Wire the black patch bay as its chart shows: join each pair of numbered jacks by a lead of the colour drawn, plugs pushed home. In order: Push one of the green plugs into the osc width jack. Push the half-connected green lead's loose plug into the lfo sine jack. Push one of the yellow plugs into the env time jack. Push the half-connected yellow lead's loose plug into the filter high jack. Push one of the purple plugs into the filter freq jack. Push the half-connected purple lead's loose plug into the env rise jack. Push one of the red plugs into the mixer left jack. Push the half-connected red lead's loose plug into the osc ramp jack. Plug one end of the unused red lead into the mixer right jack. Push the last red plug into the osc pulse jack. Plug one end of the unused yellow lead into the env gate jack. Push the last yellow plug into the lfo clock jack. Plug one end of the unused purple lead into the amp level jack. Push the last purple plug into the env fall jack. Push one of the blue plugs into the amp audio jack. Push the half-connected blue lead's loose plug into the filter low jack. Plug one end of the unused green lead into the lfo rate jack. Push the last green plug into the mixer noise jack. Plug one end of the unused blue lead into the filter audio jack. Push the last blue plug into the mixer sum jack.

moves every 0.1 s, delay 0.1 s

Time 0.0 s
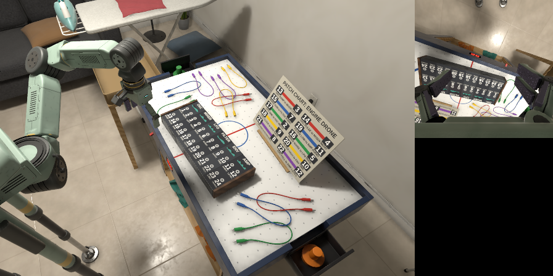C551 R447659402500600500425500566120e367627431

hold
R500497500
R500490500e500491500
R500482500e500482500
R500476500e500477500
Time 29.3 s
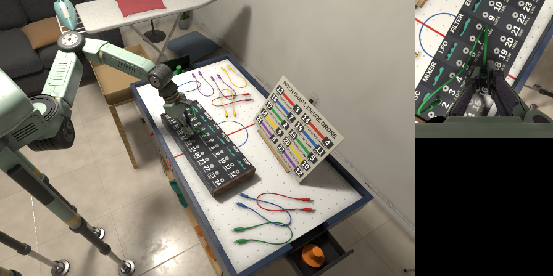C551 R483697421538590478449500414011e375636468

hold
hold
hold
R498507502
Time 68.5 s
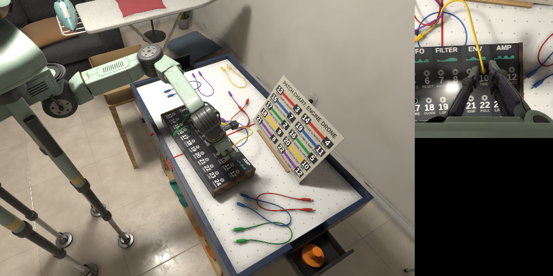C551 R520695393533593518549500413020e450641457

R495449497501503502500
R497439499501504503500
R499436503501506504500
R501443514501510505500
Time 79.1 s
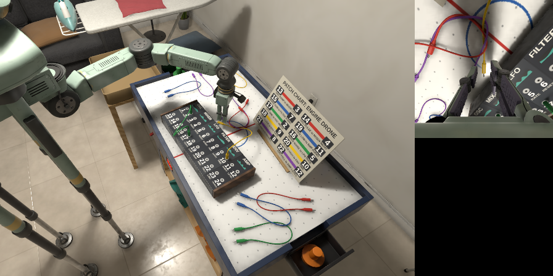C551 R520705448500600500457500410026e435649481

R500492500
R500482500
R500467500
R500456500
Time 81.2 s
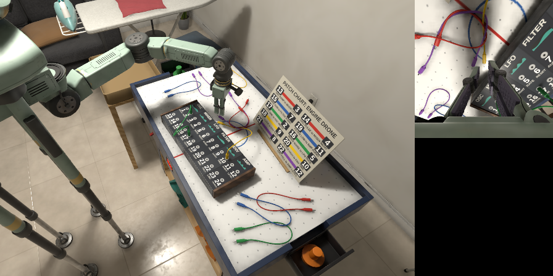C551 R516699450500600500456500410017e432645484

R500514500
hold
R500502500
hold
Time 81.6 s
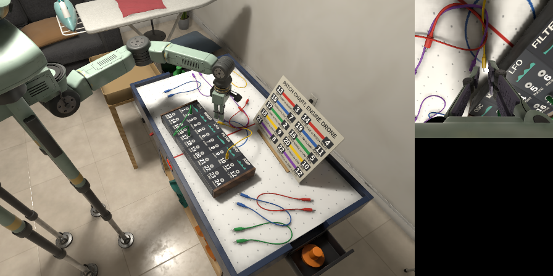C551 R516705450500600500456500410017e432648484

hold
R500507500500501500500
R500515500500502500500
R500520499500503500500
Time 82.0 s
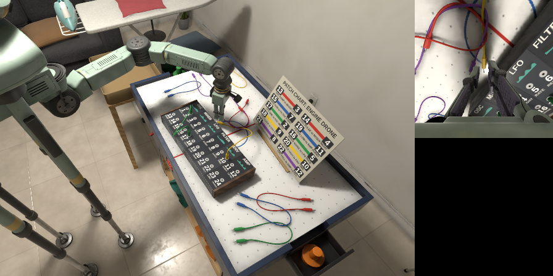C551 R516707450500600500456500410017e432649484

R500517499
R500510499
hold
hold
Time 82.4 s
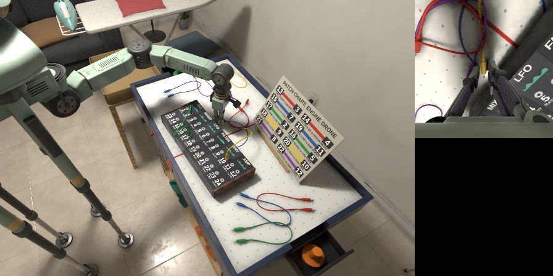C551 R516713450500600500454500411017e432652485

R499500501
R500503501
R500505500
R500506500
R500505500
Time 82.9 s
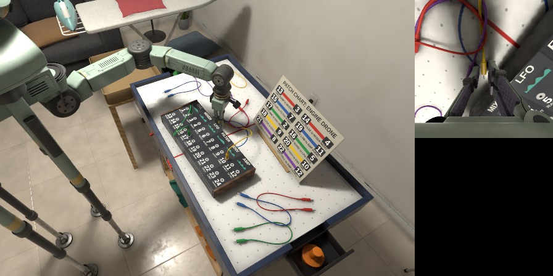C551 R516714450500600500454500411017e432652485

R500505500e501507501
R500504500
R500503500
hold
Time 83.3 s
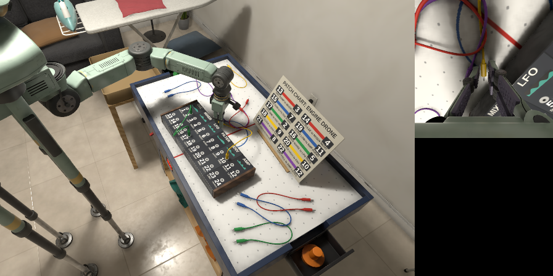C551 R516716450500600500454500411017e432655485

R500500500
hold
hold
R500500500500500500482
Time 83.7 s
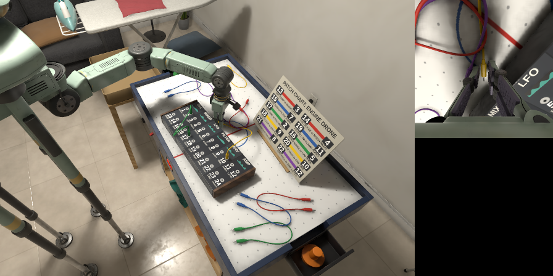C551 R516716450500600500454500411017e432655485

hold
hold
hold
hold
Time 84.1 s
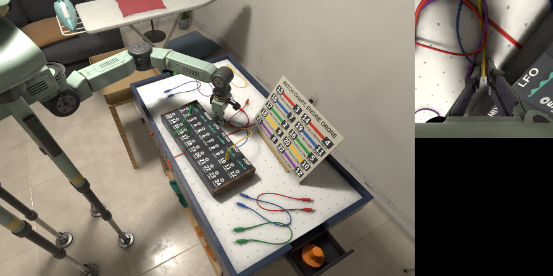C551 R516716450500600500454500411011e432655485

hold
hold
hold
R500491500
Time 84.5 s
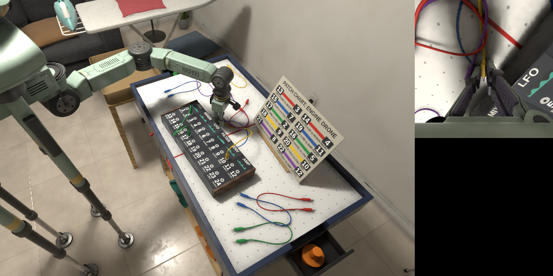C551 R516716450500600500454500411011e432655485

R500481500
R501466500
R503456498
R512452493
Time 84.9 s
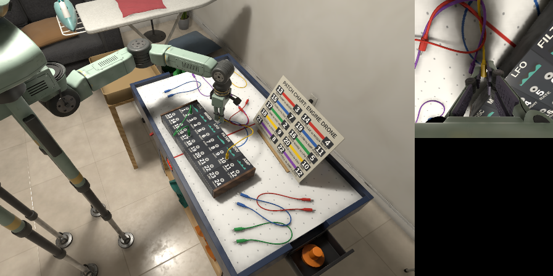C551 R516707450500600500454500411011e432651485

R522457487
R533474482
R539493479
R535516481
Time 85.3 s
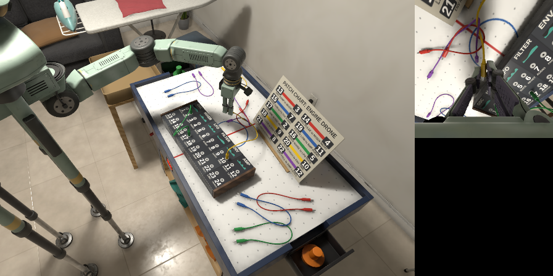C551 R526692445499600499454499411011e439642475

R527531485
R516539492
R507539497
R502529500
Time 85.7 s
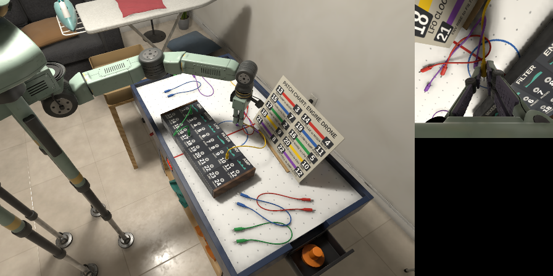C551 R536704439499600500454500411011e448647461

R500518500
R500507500
hold
hold
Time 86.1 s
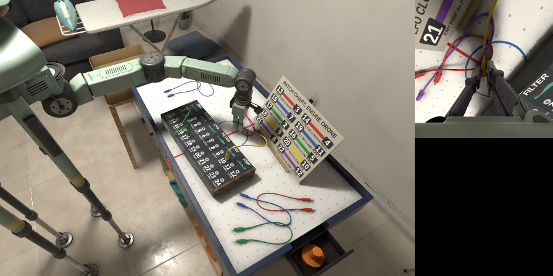C551 R536711439500600500454500411011e448651462

hold
hold
hold
R500502500
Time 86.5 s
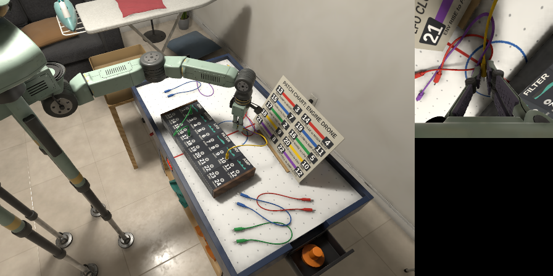C551 R536711439500600500454500411011e448651462

R500505500
R500510500
R500512500
R500511500
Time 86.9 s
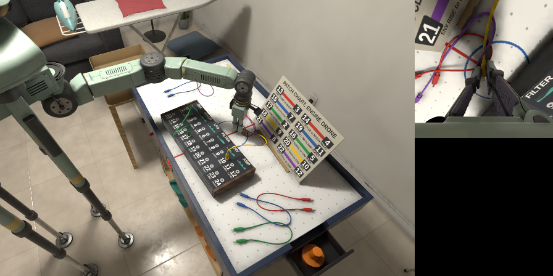C551 R536713439500600500454500411011e448652462

R500508500500500500515
hold
hold
hold
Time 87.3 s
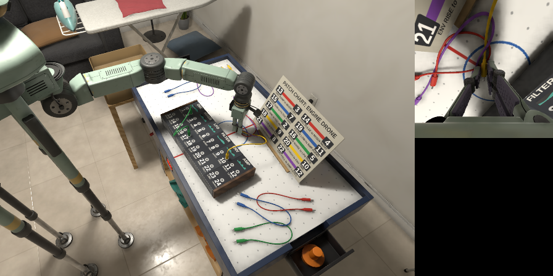C551 R536714439500600500454501411017e448653462

hold
hold
R500502501
R500493501
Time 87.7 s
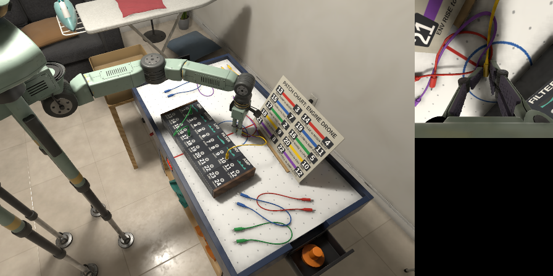C551 R536715439500600500454500411022e448654462

R500483501
R500474501
R500473500
R500482500
